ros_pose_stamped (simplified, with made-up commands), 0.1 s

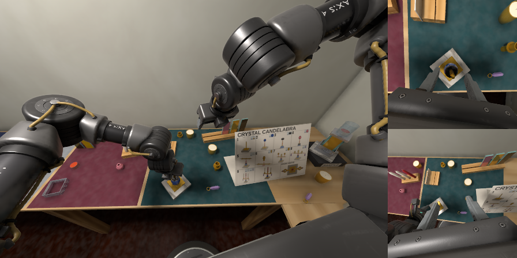R 467 -164 1214, 48 3 -88, 7 -100 0, 64. L 454 -5 954, 27 -13 -96, -41 -91 0, 59. Base. Camera 131 -21 1522, 71 -18 -68, -25 -97 0
right_pose: {position: {x: 0.4673, y: -0.1643, z: 1.2144}, orientation: {x: -0.968, y: -0.033, z: -0.248, w: 0.006}}
right_gripper: {position: 0.0641}
left_pose: {position: {x: 0.4540, y: -0.0046, z: 0.9538}, orientation: {x: 0.966, y: -0.209, z: 0.146, w: 0.034}}
left_gripper: {position: 0.0588}
base: {forward: 0.0000, left: 0.0000, turn_left: 0.000}

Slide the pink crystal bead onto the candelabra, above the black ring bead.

right_pose: {position: {x: 0.4672, y: -0.1643, z: 1.2152}, orientation: {x: -0.968, y: -0.033, z: -0.248, w: 0.006}}
left_pose: {position: {x: 0.4539, y: -0.0015, z: 0.9927}, orientation: {x: 0.966, y: -0.209, z: 0.146, w: 0.033}}
base: {forward: -0.0001, left: 0.0000, turn_left: 0.000}
